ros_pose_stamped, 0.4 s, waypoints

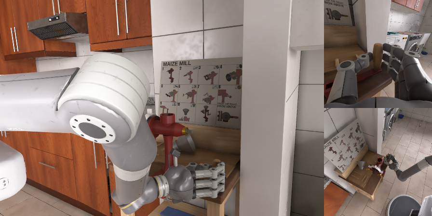R 623 -295 53, 90 -44 0, -44 -90 0, 21, tips 0 -24 176, 30 19 178, 0 20 178, -30 18 178. Base. Camera 10 -628 389, 73 66 -18, 66 -75 -4
pose: {position: {x: 0.6228, y: -0.2955, z: 0.0531}, orientation: {x: 0.689, y: -0.157, z: 0.690, w: 0.159}}
gripper: {position: 0.0209}
thumb: {thumb_x: 0.0000, thumb_y: -0.0242, thumb_z: 0.1755}
index: {index_x: 0.0303, index_y: 0.0187, index_z: 0.1777}
middle: {middle_x: 0.0000, middle_y: 0.0200, middle_z: 0.1779}
ring: {ring_x: -0.0303, ring_y: 0.0183, ring_z: 0.1779}
base: {forward: 0.0000, left: 0.0000, turn_left: 0.000}

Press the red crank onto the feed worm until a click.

pose: {position: {x: 0.6226, y: -0.2952, z: 0.0530}, orientation: {x: 0.689, y: -0.157, z: 0.690, w: 0.159}}
gripper: {position: 0.0059}
thumb: {thumb_x: 0.0000, thumb_y: 0.0070, thumb_z: 0.1608}
index: {index_x: 0.0303, index_y: 0.0040, index_z: 0.1719}
middle: {middle_x: 0.0000, middle_y: 0.0033, middle_z: 0.1722}
ring: {ring_x: -0.0303, ring_y: 0.0026, ring_z: 0.1721}
